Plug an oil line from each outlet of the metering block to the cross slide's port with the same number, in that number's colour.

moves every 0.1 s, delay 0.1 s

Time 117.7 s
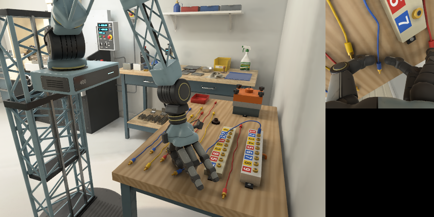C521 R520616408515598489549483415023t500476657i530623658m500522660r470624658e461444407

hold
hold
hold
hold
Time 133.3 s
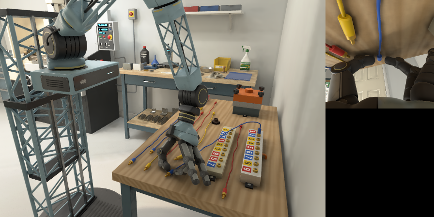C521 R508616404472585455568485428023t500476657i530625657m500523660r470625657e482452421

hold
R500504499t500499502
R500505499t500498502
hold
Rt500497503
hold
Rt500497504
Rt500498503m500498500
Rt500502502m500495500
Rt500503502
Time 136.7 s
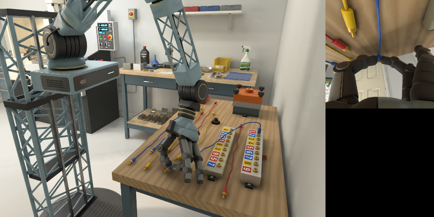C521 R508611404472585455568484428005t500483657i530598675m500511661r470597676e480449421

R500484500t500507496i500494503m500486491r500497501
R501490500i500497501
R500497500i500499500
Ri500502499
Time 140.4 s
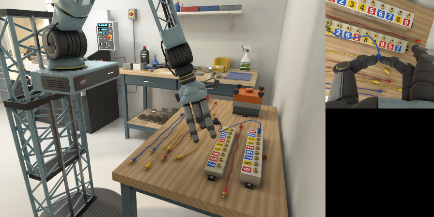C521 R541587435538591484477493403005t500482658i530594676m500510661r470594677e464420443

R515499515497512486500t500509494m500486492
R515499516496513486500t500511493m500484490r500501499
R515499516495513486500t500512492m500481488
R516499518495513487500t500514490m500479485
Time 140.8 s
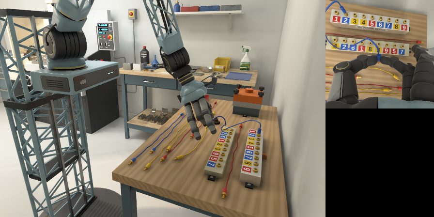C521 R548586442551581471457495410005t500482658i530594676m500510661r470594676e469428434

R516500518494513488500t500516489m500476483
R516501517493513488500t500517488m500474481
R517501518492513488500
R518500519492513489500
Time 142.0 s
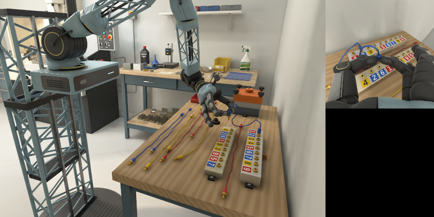C521 R571587465550540423416500446005t500482658i530594676m500511661r470595676e507461464

R502507502t500511492i500495502m500483489r500495503
R500503500500500500500t500508494m500488493r500495502
Ri500499501r500499501
R500500500i500502499r500502499
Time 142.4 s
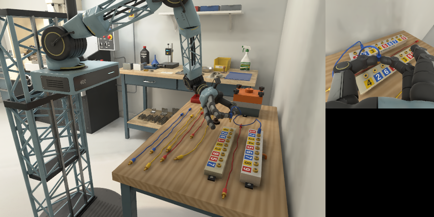C521 R573590467549538421415500448005t500482657i530591678m500511661r470591678e510466467

hold
hold
R500504500t500508495i500502499r500502499
R501509500500500501500
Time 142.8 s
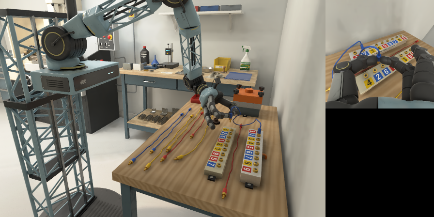C521 R573590467549538421415500447005t500482657i530593677m500511661r470593677e510466467

R501513500
R501513501500500501500
R500511501
R499508500500500501500e503509498
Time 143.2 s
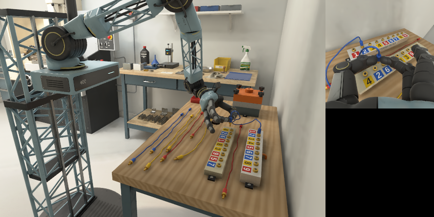C521 R573596467548538421415499448005t500482657i530594676m500511661r470594676e512471468

R499505500
hold
R500500500
hold
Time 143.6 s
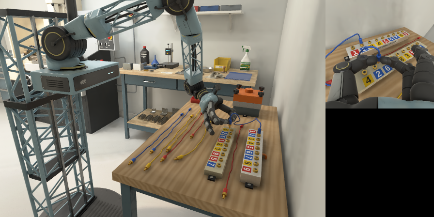C521 R573597467548539421415498448005t500482657i530594676m500511661r470594676e513472467

hold
R502502501
R503504504
R504506505
R503506504
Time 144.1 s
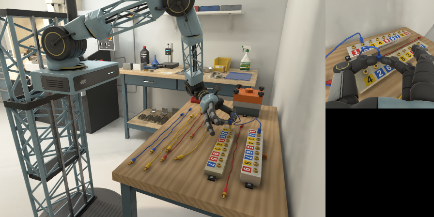C521 R574598468548539421415498448005t500482657i530594676m500511661r470594676e513473468

R502506502501500500500
R501505501
hold
hold
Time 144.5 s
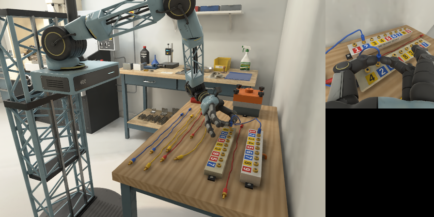C521 R575601469548539421415498448005t500482657i530594676m500511661r470594676e514476469

hold
R500500499
R500501500
R500504500
R500505500
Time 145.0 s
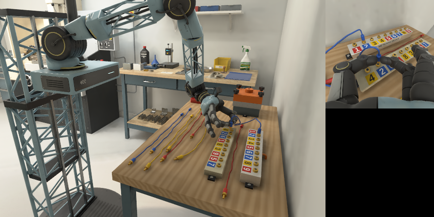C521 R575601469548539421415498448005t500482657i530594676m500511661r470594676e515476469

R501506498
R501505498
R500504499
R500503500
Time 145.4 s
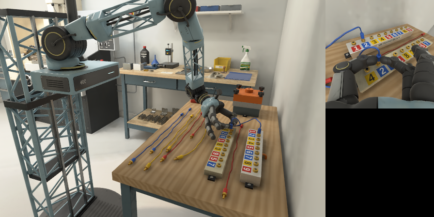C521 R575604468548539421415498448005t500482657i530594676m500511661r470594676e515478469

hold
hold
Rt500510493i500501500m500485491
Rt500512492m500483489
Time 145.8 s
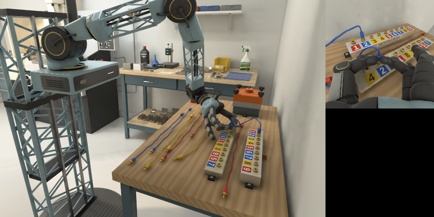C521 R575604468548539421415498448005t500482657i530594676m500511661r470594676e515478469

R500502500t500514490m500479486
R500505500t500516490m500476484
R500506500t500517488m500474481
hold
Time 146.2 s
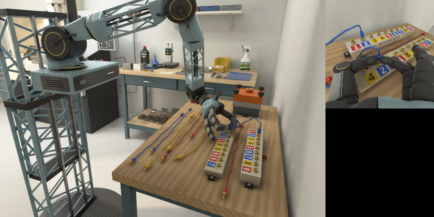C521 R576605468548539421415499448005t500482657i530595676m500511661r470594676e516480469

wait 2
R500501500t500513492m500479487
R500500500t500505497m500492496
Rt500499500m500500501
R500499500m500501500
R501491499t500499500
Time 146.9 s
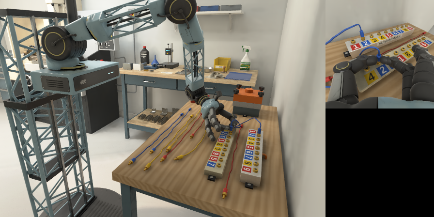C521 R575605468548539421415498448006t500482657i530595676m500511661r470594676e516479469

R502483497t500498500m500502500
R502483496t500496500m500504500
R502489496t500493500i500510495m500509499r500510495
R502494497t500495500i500519490r500517491
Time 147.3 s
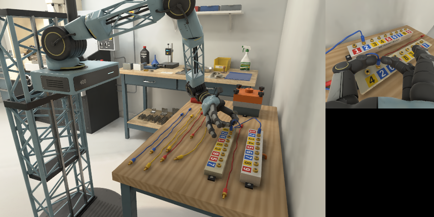C521 R576600467548540422415498447011t500480657i530595676m500514661r470594676e514474468

Rt500498500i500520489r500517491
Rt500500501i500515490m500502500r500516490
Rt500501501i500507494r500514489
Ri500505496r500511491
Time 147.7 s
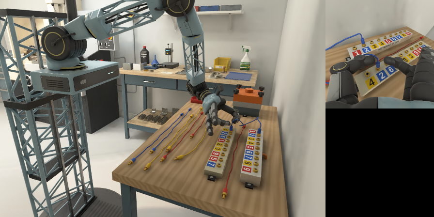C521 R577599467548539421415498447021t500477657i530615665m500520660r470614665e513473467

R500500500t500501501i500509492m500499500r500508493
Rt500504501m500496500
Rt500505500m500495500
Rt500505500m500495500
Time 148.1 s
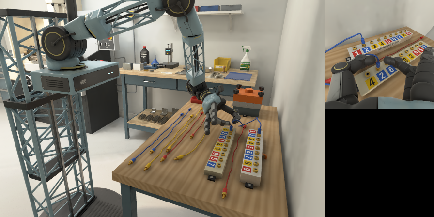C521 R577599467548539421415498448017t500479658i530620662m500518660r470624657e513474468

Rt500504500m500495500
Rt500504500m500495500
Rt500504500m500495500
Rt500504499m500495499
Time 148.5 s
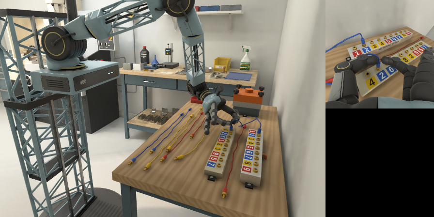C521 R577599467548539421415498448006t500483659i530620661m500513660r470624657e513474468

Rt500505499m500495499
Rt500505499m500495500
Rm500495500
Rt500500499m500494499
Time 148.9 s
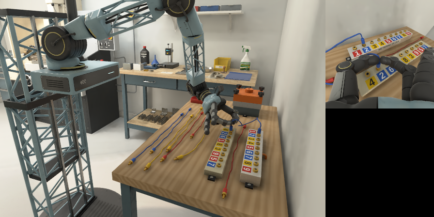C521 R577599467548539421415498448000t500487659i530620661m500509661r470624657e513474468

Rt500505496i500504496m500492495r500499501
Rt500512492i500501499m500482488r500496504
R500500500t500519488i500497502m500474480r500493506
R500502500t500518488i500494504m500474480r500492506
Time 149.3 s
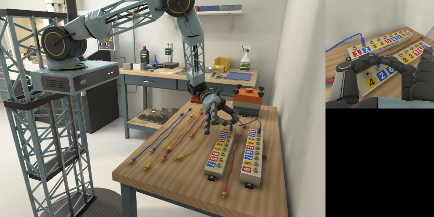C521 R577599467548539421415498448000t500488657i530618663m500506659r470622659e513474467

R500506500i500494504r500492506
R500509500500500501500t500517489i500497502r500492506
R500511500i500499500r500492505
R499512500r500492505
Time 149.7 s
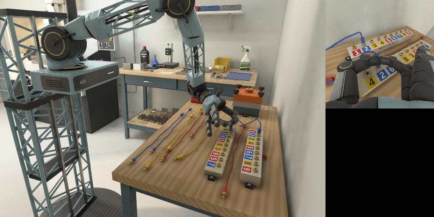C521 R577600467548539421415498448000t500489657i530607671m500506659r470614665e514475468

R499513500r500492505
R499516500r500492505
R499518499r500492505
R499520499t500516490m500474482r500491504
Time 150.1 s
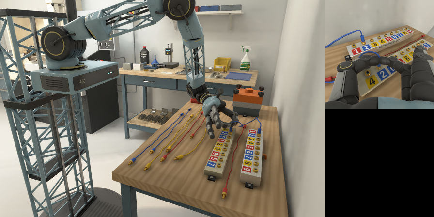C521 R577602467548539421415499448000t500489656i530602674m500506659r470604672e515477468

hold
Rr500495502
hold
Ri500506496
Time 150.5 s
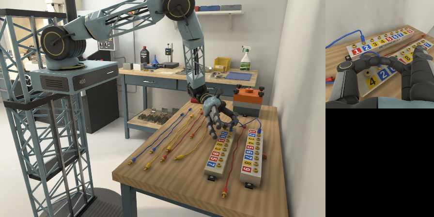C521 R577602467548539421415499448000t500490656i530602674m500507658r470595676e515477468

hold
hold
Ri500505497
hold
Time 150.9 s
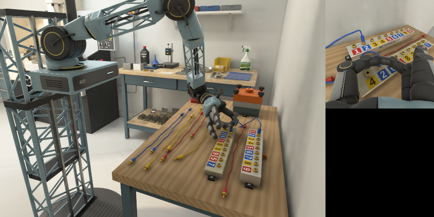C521 R577602467548539421415499448000t500490656i530603673m500507658r470594676e515477468

hold
hold
hold
hold
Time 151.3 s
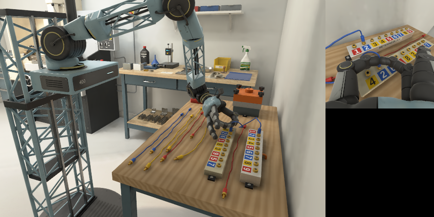C521 R577602467548539421415499448000t500490656i530607671m500507658r470594676e515477468

R498509500t500515491i500501499m500475483r500501500
R498499501t500508495i500505496m500485490r500509496
R496492503t500495500i500506496m500503498r500520489
R493488507t500486503i500517487m500515501r500522486
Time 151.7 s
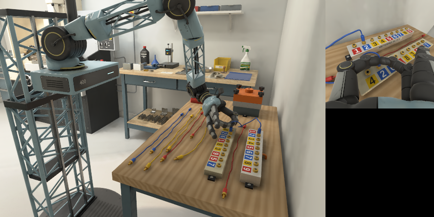C521 R577601467547540422415498448000t500489656i530606671m500507659r470599674e514474468

R492482511t500486502i500514489m500517502r500520486
R492477512501499501500t500489501i500509493m500514502r500514489e493481499
R493477508504497504500t500495500i500505496m500506501
R494480502507496506500i500505496
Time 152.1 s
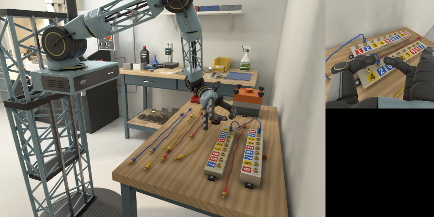C521 R573592472548542423416498446024t500476658i530618663m500523660r470623659e510466467

R494480496510494508500i500505496
R494480492512492509500i500504496m500499500
R494483486513492510500
R494488482513492511500i500503497
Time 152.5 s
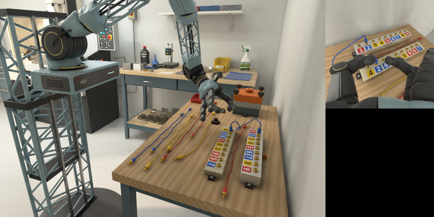C521 R571585471549556433421496439025t500475658i530623659m500523660r470625657e502453458

R495492480513491512500
R495494480512490512500
R495496480512490513500i500504496
R495498480511491513500e470487468
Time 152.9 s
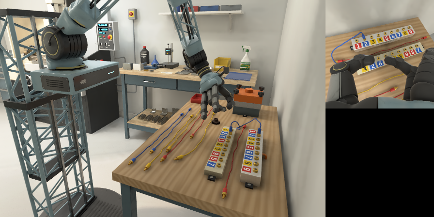C521 R568581462545576453432495427024t500475658i530622659m500522660r470625657e484439440

R496498480511491513500e473493469
R497499480510490513500i500503497
R497499481509490513500
R497499482508490513500i500503497
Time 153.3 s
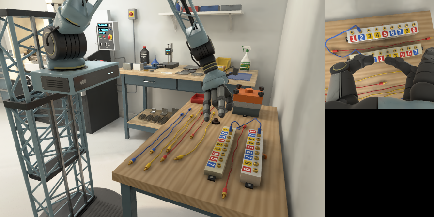C521 R566580454534589471444494417024t500475658i530622660m500522660r470625657e474437428

R497499482508489514500
R497500481507489514500
R498500481506489514500i500503497
R497500482506488514500
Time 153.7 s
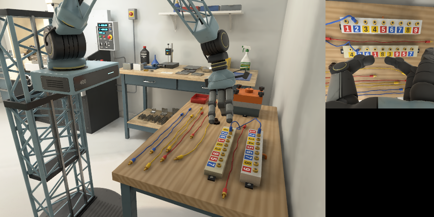C521 R565580447519597485459493409024t500475658i530621660m500522660r470625657e470444415

R497500482505488514500
R497501481504488514500i500503497
R497501482502487514500
R497500482501487513500
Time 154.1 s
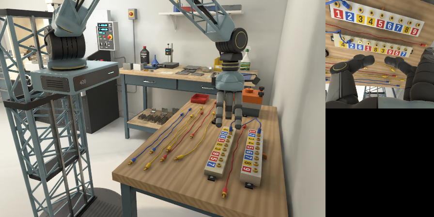C521 R563580440503600492475493403024t500475658i530620661m500522660r470625657e470452408

R497500482501487513500i500503497
R496501481500487513500
R497502480499486512500i500503497
R496502480498485512500i500503497
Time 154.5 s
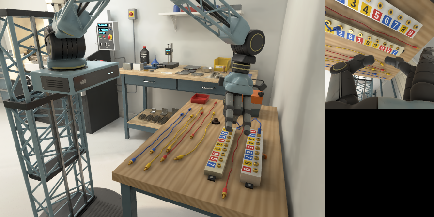C521 R561580430483598492499492400024t500475658i530617663m500522660r470625657e475462405

R496502479498485511500
R496502480497485510500
R495502479496484509500i500506495
R494502479496484508500i500506495
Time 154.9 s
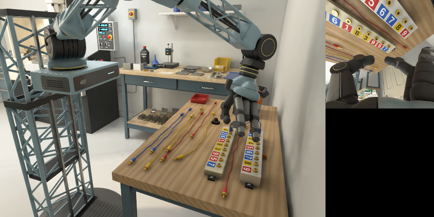C521 R559581422471595485520491402024t500475658i530615665m500522660r470625657e478466406

R494503478496484507500
R495504477496483506500i500505496
R494505476495482505500i500505496
R493506476495482504500i500505496
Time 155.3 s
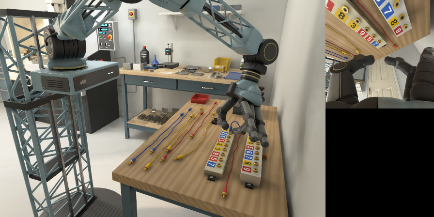C521 R556582411467590471548489413024t500475658i530619662m500522660r470625657e480467407

R492506475496482503500i500504496
R492508474497482502500i500503497
R491510472497482501500
R491511471497482500500
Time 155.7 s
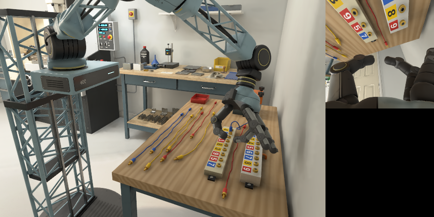C521 R553586399473586457570487430024t500475658i530624658m500522660r470625657e476465404

R491514470498482500500
R490517469499483500500
R491520472499485499500e483505483
R492521475499487498500
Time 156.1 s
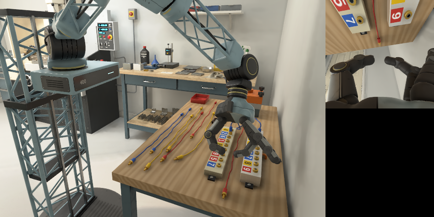C521 R550592386485585449586486451024t500475658i530625657m500522660r470625657e469465398

R495520483500491499500
R497517490500495499500
R499511496
hold
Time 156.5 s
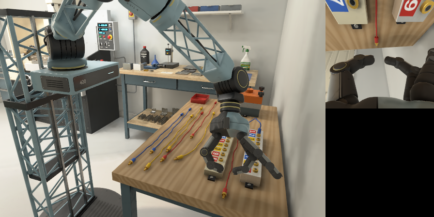C521 R548600380492585448591485461024t500475658i530625657m500522660r470625657e467468395

R500500499
hold
hold
hold
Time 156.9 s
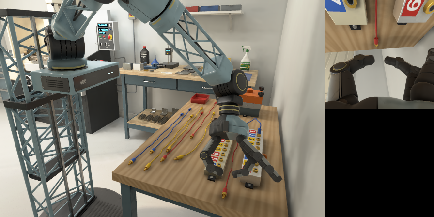C521 R548601379492585447591484461024t500475658i530625657m500522660r470625657e467468395

R500505501
R500511502
R501515502500501501500
R501516502
R500517503
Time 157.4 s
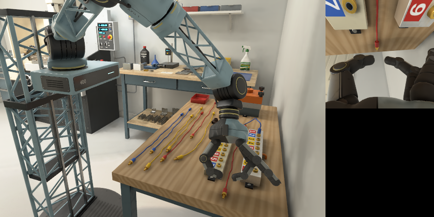C521 R548605379492585447591485461024t500475658i530625657m500522660r470625657e469471395

R500517502
R500515501
R500514500
R500511500
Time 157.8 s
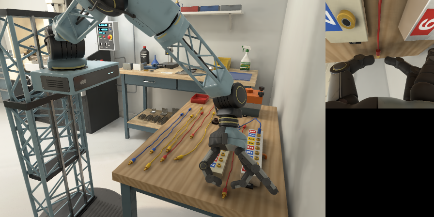C521 R548612380491585448591485460024t500475658i530625657m500522660r470625657e471476395

R500508500
R500506500
R500504500
R500504501
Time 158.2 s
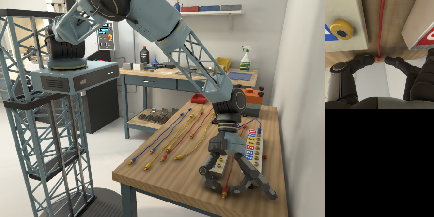C521 R548616380491585447591485461024t500475657i530625657m500522660r470625657e473479395

Rt500500501
hold
Rt500500502
Rm500499500
Rt500504501m500495500
hold
Rm500495500
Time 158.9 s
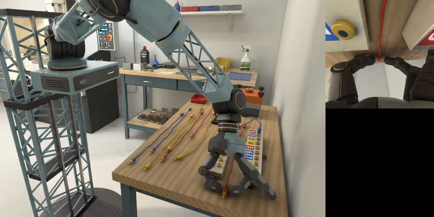C521 R548616380491585448591485461019t500477657i530625657m500520660r470625657e473479395

R501503500t500503501m500495500
Rm500495500
Rt500502501m500495500
Rt500503501m500495500
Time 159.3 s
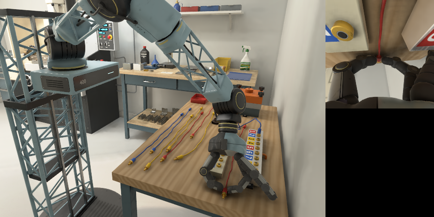C521 R548616380491585448591485461009t500481657i530625657m500513660r470625657e473479395

Rt500503501m500495500
Rt500503501m500500501
Rt500501499i500498502m500495497r500498502
Rt500501499i500495504r500495504
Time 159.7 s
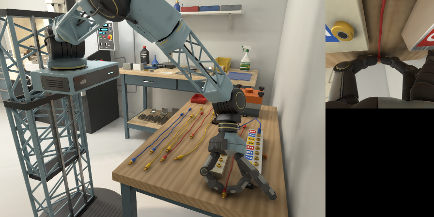C521 R548616380491585448591485461006t500483657i530625657m500512661r470625657e473479395

Rt500503499i500493505m500492496r500494505
Ri500494505m500492496r500495504
Rt500504499i500495504m500491496r500495504
R500502500t500505498i500496503m500491495r500495504
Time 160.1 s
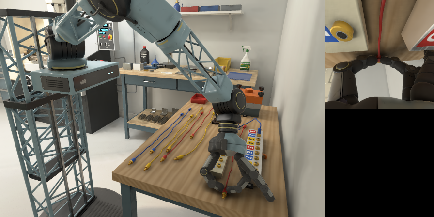C521 R548616380491585448591485461006t500482657i530618662m500511660r470619662e473479395

R500499500i500496503m500490494r500495504
R500496500e497499498
R500491500t500507497i500497502m500488493r500497502
R499488500i500495503r500496502
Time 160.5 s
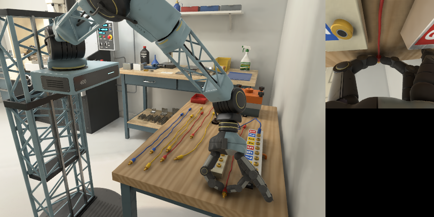C521 R548614380491585448591485461006t500482657i530613666m500511660r470613666e472478394

R499486500t500508497i500492505m500487493r500494504
R500484500t500508496i500492505m500486492r500492505
R500482499i500492505r500492505
R500484500i500492505r500492505
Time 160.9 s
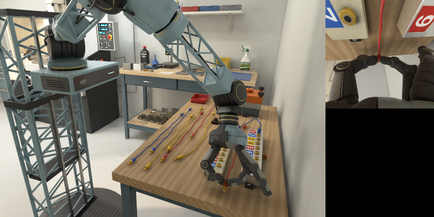C521 R548608380491585448591485461005t500483658i530606670m500511661r470607670e470474395

R500490500t500508496i500491504r500493504
hold
Ri500495502
Rr500497501
R500498501
